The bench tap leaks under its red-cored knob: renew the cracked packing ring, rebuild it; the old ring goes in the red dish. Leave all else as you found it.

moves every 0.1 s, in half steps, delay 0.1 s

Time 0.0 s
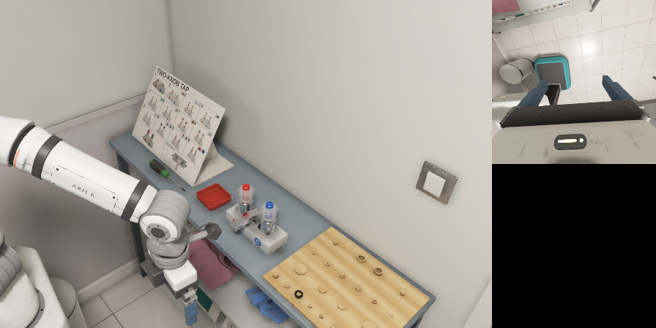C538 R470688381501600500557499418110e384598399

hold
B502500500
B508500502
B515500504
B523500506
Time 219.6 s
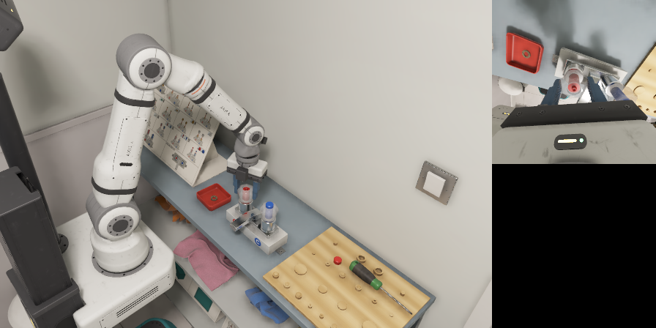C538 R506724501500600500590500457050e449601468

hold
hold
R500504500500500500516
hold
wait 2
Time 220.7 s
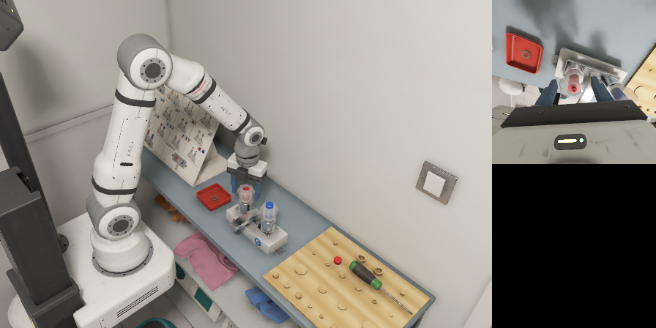C538 R506725501500600500590500457066e449601468

R500488500
R501476498
R508456495500498500500
R516444489500494500482
R535446477500484500500
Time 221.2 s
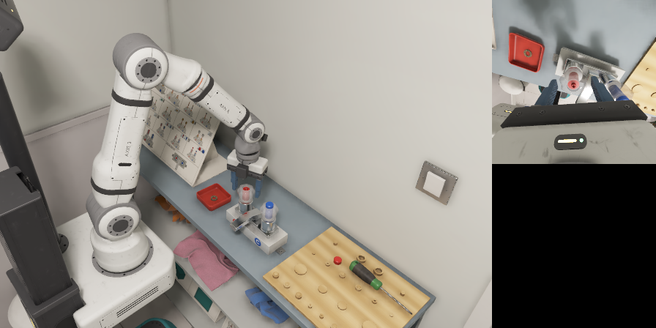C538 R507720501500600500590500457066e446600467

R554456464500476500500
R575474452500470500500
R588488443500464500500
R593498437500460500500
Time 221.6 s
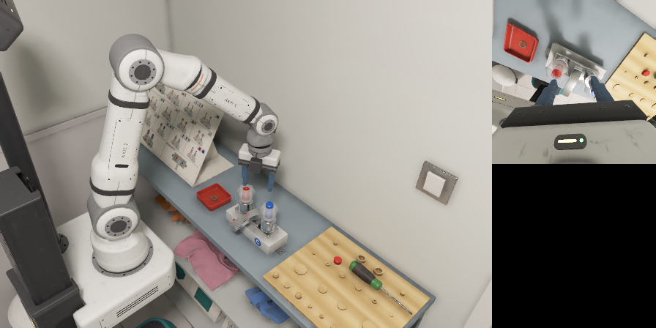C538 R517711494500600500596500471065e447600463

R594502435500460500500
R593510437498462499500
R592518439498462499500
R590528439499462497500
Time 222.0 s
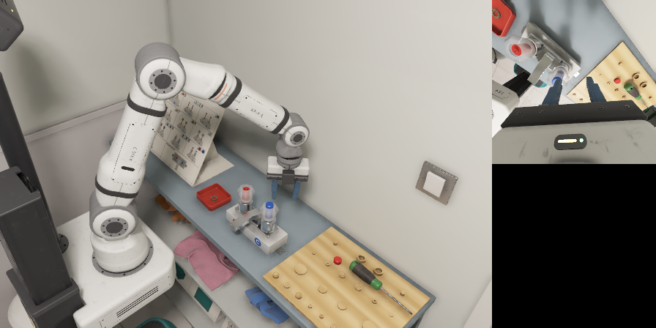C538 R535711481499600500600501498048e459604462

R589536441501462498500
R586544442501462498500
R586548442500464500500
R586548442498464499500
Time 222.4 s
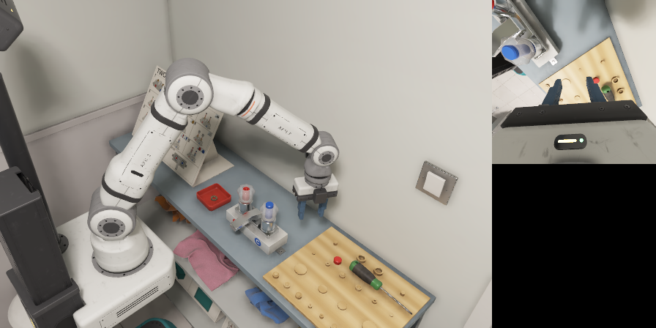C538 R553718470500600500597500525048e475612459

R585548443499464497500
R587548444499464497500
R585548443501464498500
R577544448500468500500
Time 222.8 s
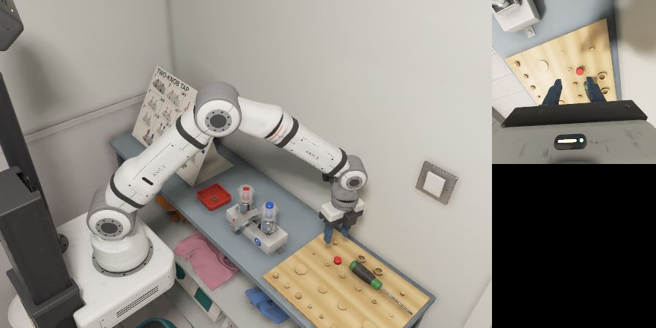C538 R568726459500600500589500545048e490623455

R566536456501472498500
R548526470499480497500
R531516479499488497500
R514508492498494499500
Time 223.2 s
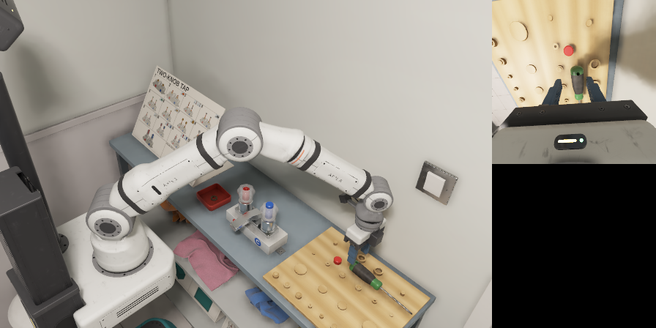C538 R584735449500600500576500564048e501636450

hold
hold
R500498500
hold
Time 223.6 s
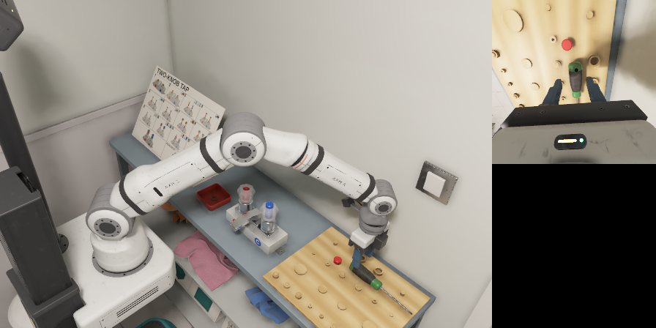C538 R586736448500600499575500566048e502638450

hold
hold
R500508500
R502516501
R502534501
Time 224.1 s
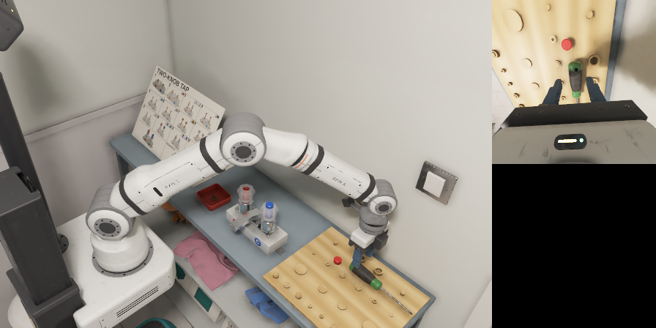C538 R586736448500600499575500566048e502638450

R502548504
R501554503
R502548501
R500534500
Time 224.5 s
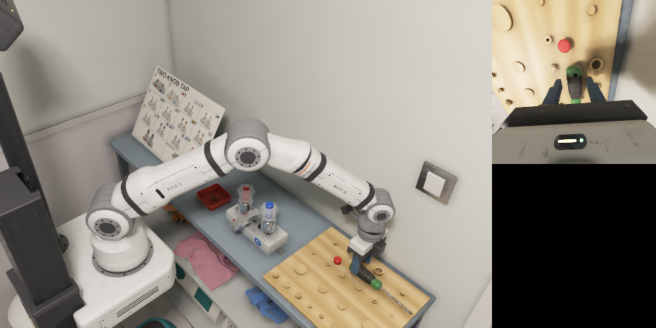C538 R587745448500600499575500566048e505642450

R500518500
R500506500
hold
R500500500500502500460
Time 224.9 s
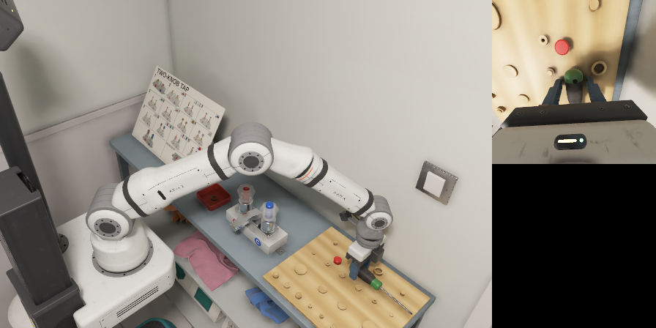C538 R587749448500600499575500566048e507644450

R500500500500502500460
R500500500500500500460
R500500500500500500460
R500498500500500500463
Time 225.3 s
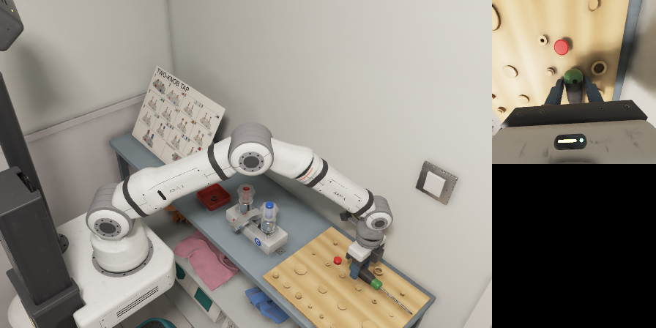C538 R587749448500600499575500566038e507644450

hold
hold
hold
R498488499502500501500
R496474502505502503500
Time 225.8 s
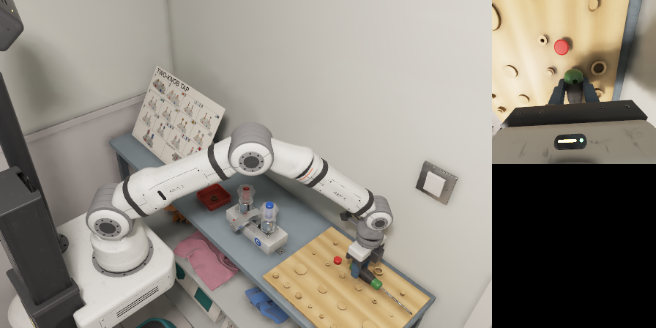C538 R587749448500600500575500566033e507644450

R491450507512508507500
R481430512523514516500
R472412520536520526500
R465402528548526533500
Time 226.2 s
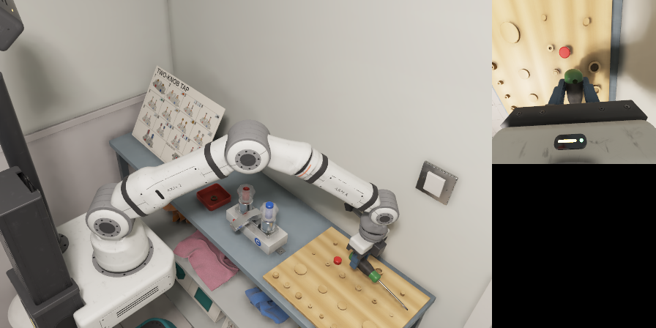C538 R584739450493599511579499561033e505641448

R463402534558530535500
R463404534564532533500
R463412534566532530500
R463418534567534528500
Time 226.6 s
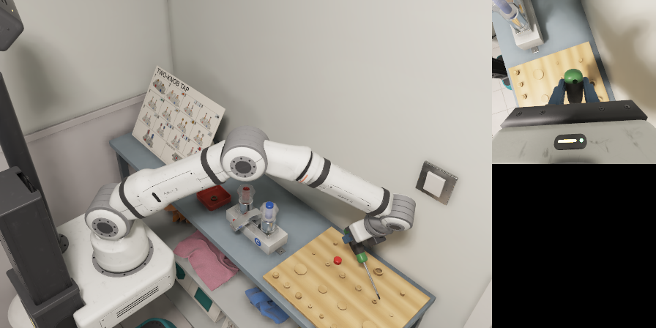C538 R577719457478583551590498543033e503640441

R466428533569534525500
R468436530570532519500
R470448527572532515500
R473458526573534511500
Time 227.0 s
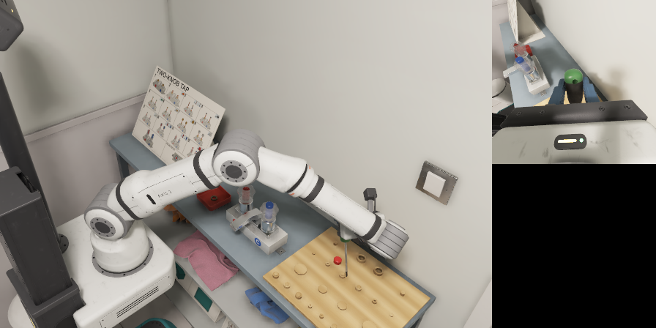C538 R570706463483547587598498520033e500637433

R475476522570532507500
R475490518563530503500
R481510512550524502500
R486520508537518501500
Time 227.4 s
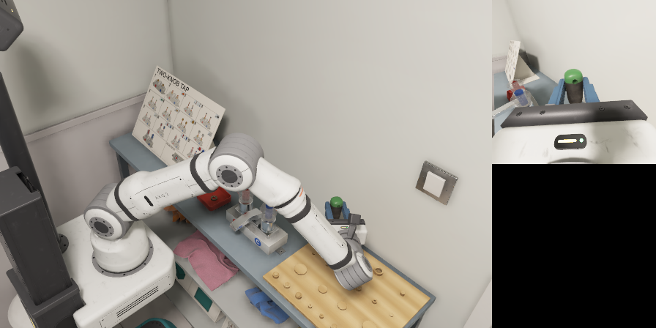C538 R565702468502502600600498498033e498637429

R492528505522510499500
R496526502
R499518502
R499510502
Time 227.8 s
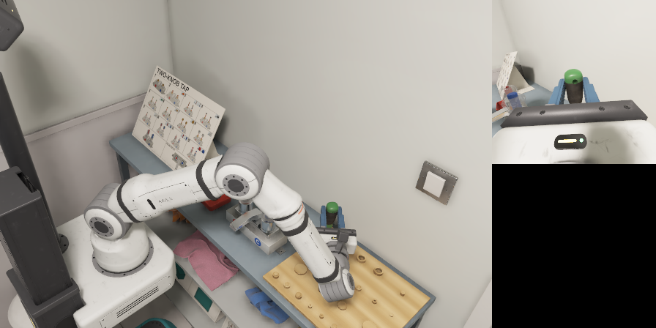C538 R564706468509489599600498491033e502642427

hold
hold
hold
R500502500495500501507
R500502500487500502500
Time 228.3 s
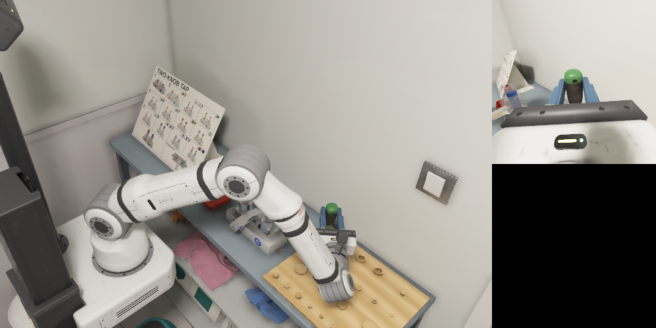C538 R564707469508489599600498491033e502643427

R498504499473500502500
R499506497459500503500
R501508498447500503507
R501508498441500505500
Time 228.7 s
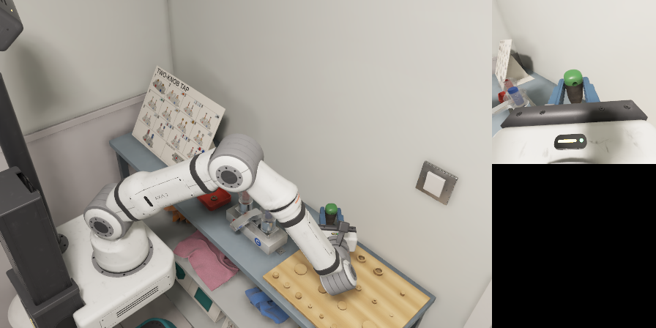C538 R563708468508509599600498492033e498637428

R501510498439500505500
R499510497439500505500
R501508498440498504500
R499508497440498506507
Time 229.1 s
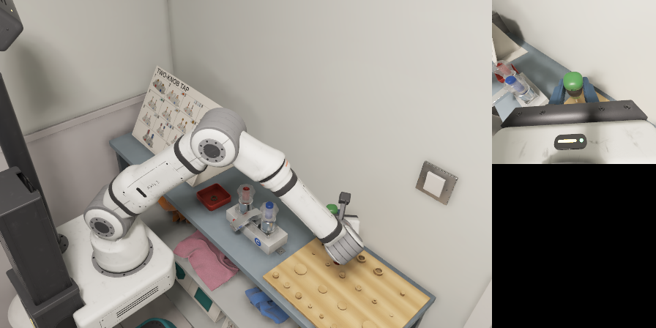C538 R564710468508545589600498492032e490625434

R499508497439500505500
R499508495439500505500
R499508495439500505500
R500508493440500506500
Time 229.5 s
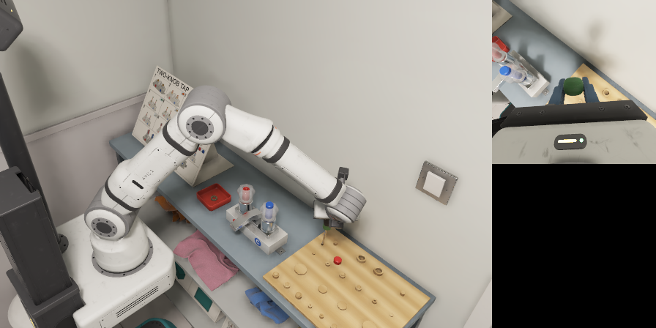C538 R563711467505580560600499493032e482617442

R499508495443500506500
R499506495450500505500
R500504496463500504500
R499504497477500503500
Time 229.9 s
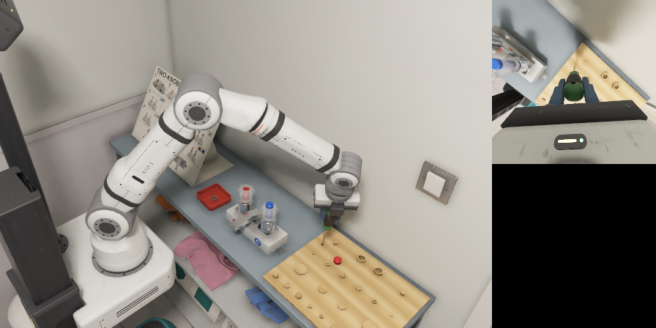C538 R563712466503596527600499493032e479614450

R499504497489500503500
hold
hold
hold
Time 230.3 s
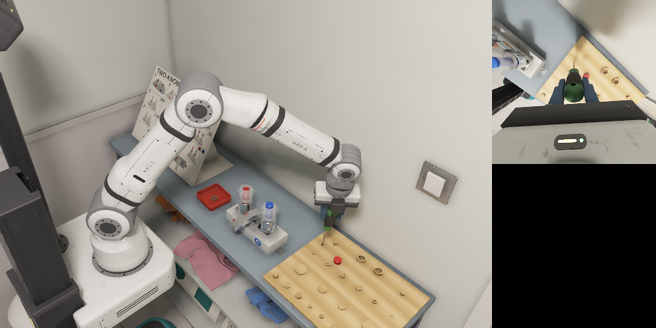C538 R564712465502598520600499493032e479614453

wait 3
R497494501500498500490
R497482501
R495462504500496500500
R489444507500490500500
R475430515497478501500
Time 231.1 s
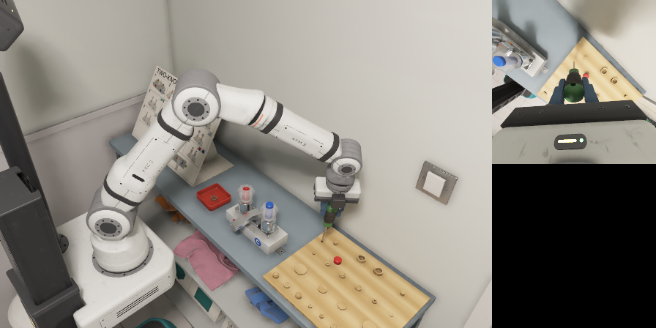C538 R563707466502598520600499495031e478613453

R460422525496464500500
R442420535496448500500
R432422541493436500500
R425424544493430500500
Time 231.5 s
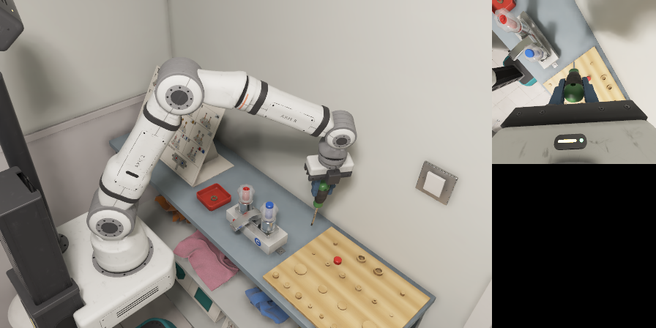C538 R554692471497599517597499523031e469608455

R424424546492428498500
R421428546493426496500
R419434550494424494500
R415450552496422495500
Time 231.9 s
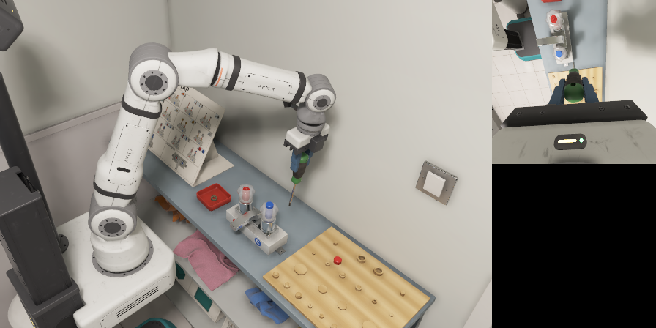C538 R538677480493599508573500568031e455602458

R413468556496418495500
R410488558495412492500
R409500560496410491500
R413508556501418491500
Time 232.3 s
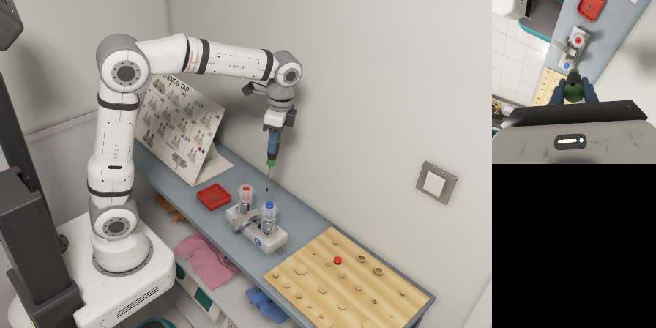C538 R520672492496600500523501597031e440598459

R427510548501430494500
R450512533502450497500
R471510522502468497500
R488506509501486498500
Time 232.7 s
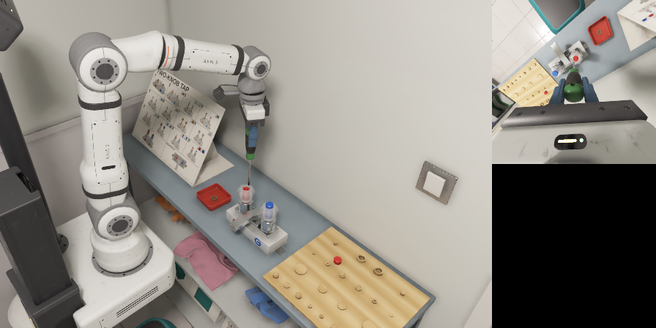C538 R507674500501600499479501598031e429596456

hold
R500500500
R500500500
hold
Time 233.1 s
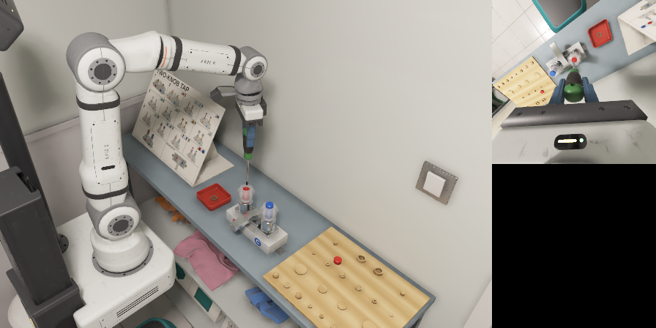C538 R506675501502600500475501597031e427596456

hold
hold
R500504500
R498510499
R498514499
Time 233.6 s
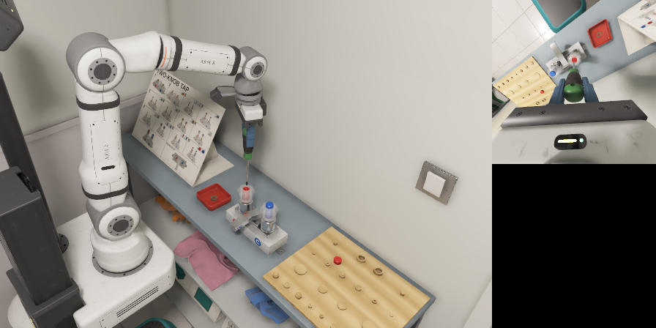C538 R506675501502600500475501597031e427596456

R498514499
R500512500
R500508500500508500500
R500504500500548500500
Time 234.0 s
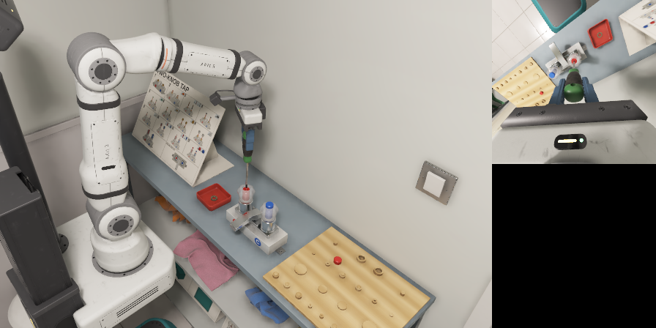C538 R506678501502600500475500597031e428596456

R500504500500594500500
R500504500498622499500
R500504500497628501500
R500504500497628501500
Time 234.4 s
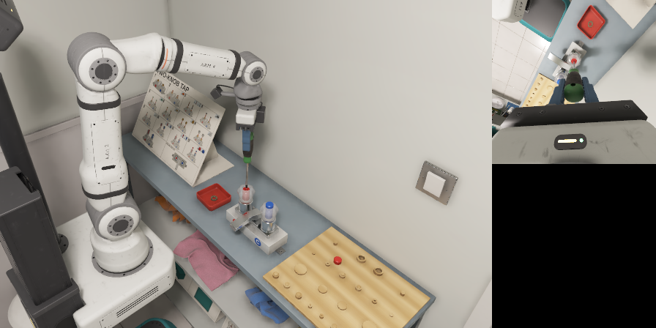C538 R506678501502600500517500599031e428596456

R500504500500628500500
R500504500500628500500
R500504500499628502500
R500504500499628502500
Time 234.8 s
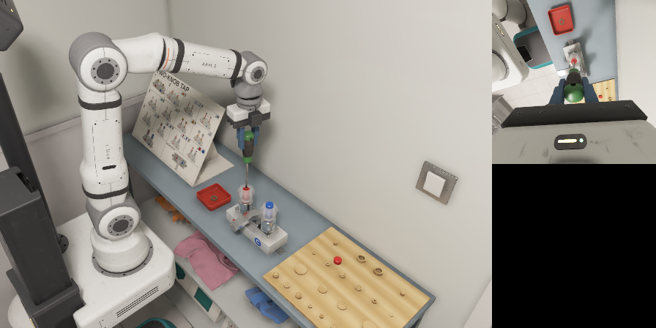C538 R506678501501600499592500539031e428596457

R500504500497628501500
R498504499498628499500
R498504499499628502500
R498504499499628502500
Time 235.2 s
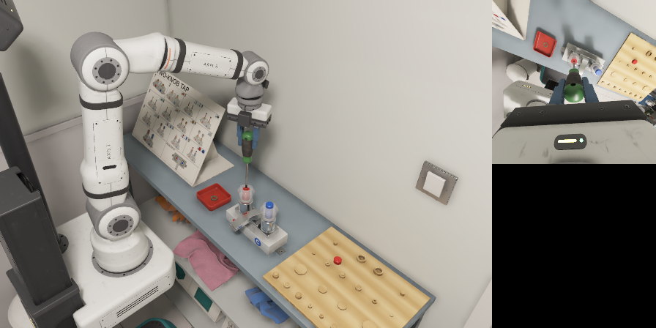C538 R506678501500600499589500454031e429596457

R500504500499628502500
R500504500499628502500
R500504500499628502500
R498504499500628500500
